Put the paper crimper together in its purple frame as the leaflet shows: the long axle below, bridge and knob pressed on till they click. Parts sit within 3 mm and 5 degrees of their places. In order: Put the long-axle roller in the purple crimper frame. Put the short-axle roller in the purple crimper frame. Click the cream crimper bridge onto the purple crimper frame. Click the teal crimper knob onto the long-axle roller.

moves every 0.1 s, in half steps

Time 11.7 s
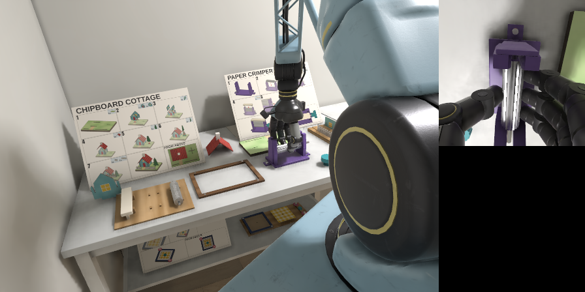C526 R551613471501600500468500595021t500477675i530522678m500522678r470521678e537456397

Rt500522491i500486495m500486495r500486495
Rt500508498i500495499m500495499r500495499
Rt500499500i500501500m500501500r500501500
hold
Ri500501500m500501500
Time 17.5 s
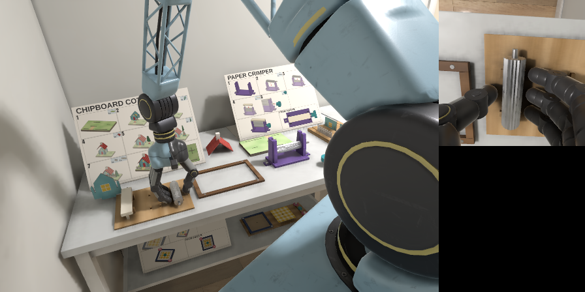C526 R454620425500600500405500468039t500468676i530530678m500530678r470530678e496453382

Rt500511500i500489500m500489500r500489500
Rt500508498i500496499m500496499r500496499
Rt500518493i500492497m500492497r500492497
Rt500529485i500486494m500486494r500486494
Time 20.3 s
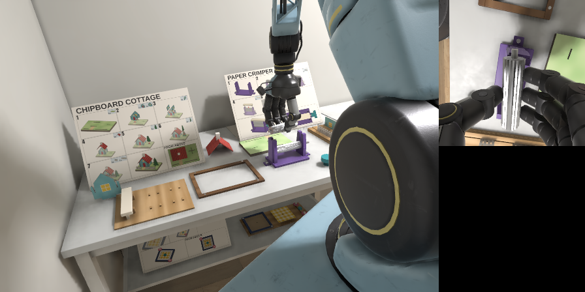C526 R549592469501600500459500591021t500477675i530522678m500522678r470521678e537444386

R520524508500520500500e497518518
R506516502501510498500
R500506500
hold
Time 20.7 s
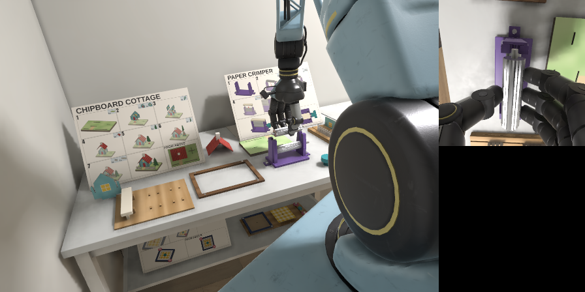C526 R551596471501600500468500595021t500478675i530522678m500522678r470521678e536447389

hold
hold
hold
R497502501
R497506501
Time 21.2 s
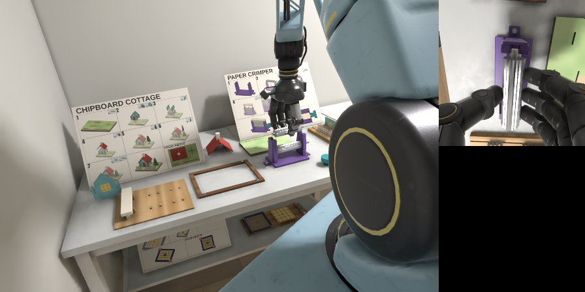C526 R551596471501600501468499595021t500478675i530522678m500522678r470521678e536447389

R497508501
R500508500
R501510498
R501510498
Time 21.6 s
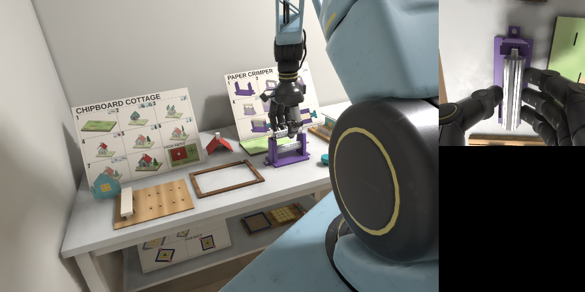C526 R551598471501600501468500595021t500477675i530522678m500522678r470521678e536448390

R500510500
R500508500
R500510500
R500510500
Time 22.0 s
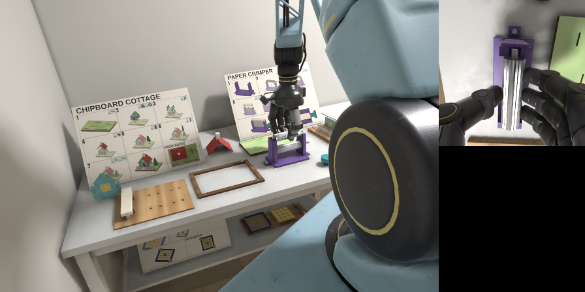C526 R551600471501600501468500595021t500478675i530522678m500522678r470521678e536449391

R500510500
R500510500
R501510498
R500510500
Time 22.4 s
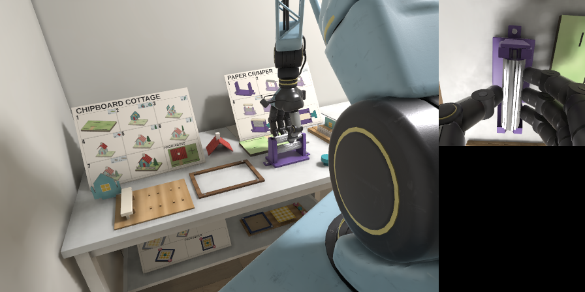C526 R551603471501600501468499595021t500477675i530522678m500522678r470521678e536450392

R500510500
R500510500
R500508500
R500508500
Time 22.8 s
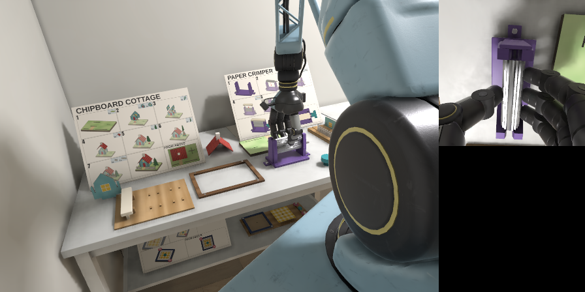C526 R551605471501600501468500595021t500477675i530522678m500522678r470521678e537452393

R500510500
R500508500
R500498500
hold
R500500500500500500500
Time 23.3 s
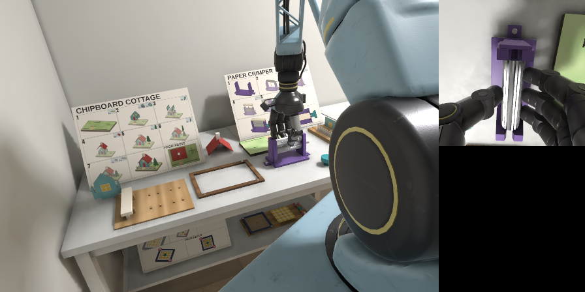C526 R551606471501600501468499595021t500477675i530522678m500522678r470521678e537452394

hold
hold
hold
Rt500529487
R498500499t500514495i500491497m500491497r500491497
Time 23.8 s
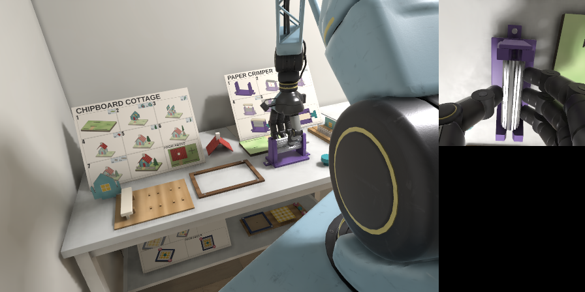C526 R551606471500600501468499595021t500477675i530522678m500522678r470521678e537452394

Rt500499500i500500501m500500501r500500501
Ri500501500m500501500r500501500
Ri500501500m500501500
Rt500500499i500501499m500501499r500501499
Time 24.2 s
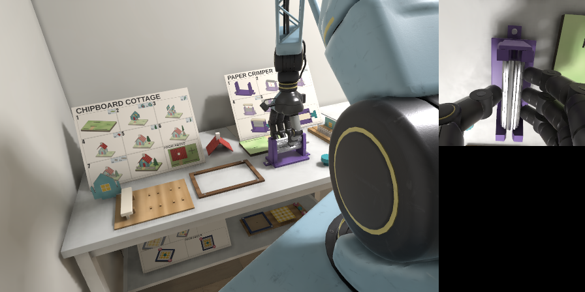C526 R551606471501600501468499595025t500475675i530523678m500523678r470523678e537452394

Rt500499500i500502500m500502500r500502500
Rt500495500i500506500m500506500r500506500
Rt500490500i500509500m500509500r500509500
Ri500507500
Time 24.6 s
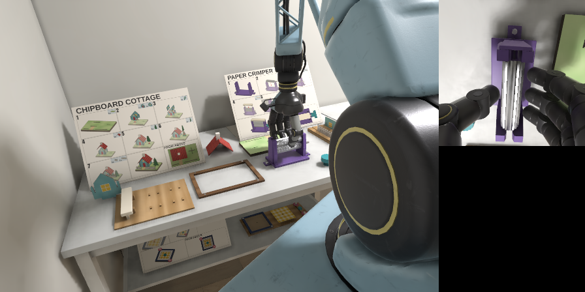C526 R551606471501600501468499595037t500469675i530530678m500530678r470530678e537452394

Rt500494500
hold
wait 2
R500498500
R500488500
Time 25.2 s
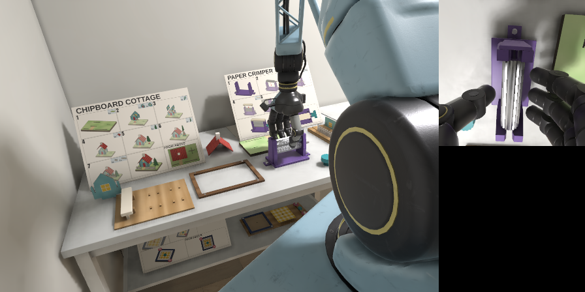C526 R551606471501600501468500595044t500465675i530532678m500533678r470533678e537452394

R500474500
R488452493500488500500
R469430485499472502500
R440434473499462502500
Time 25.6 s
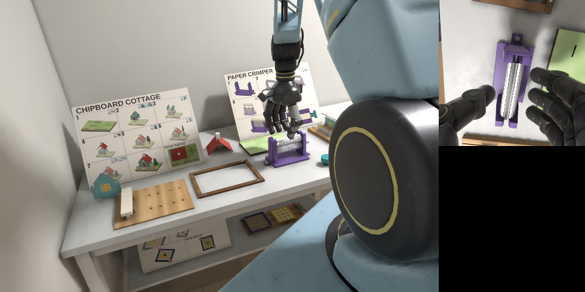C526 R547595469500600501456499590044t500465675i530532678m500533678r470533678e537446388

R409460463500460500500
R389486454500460500500
R382496451499462502500
R386498451499466502500
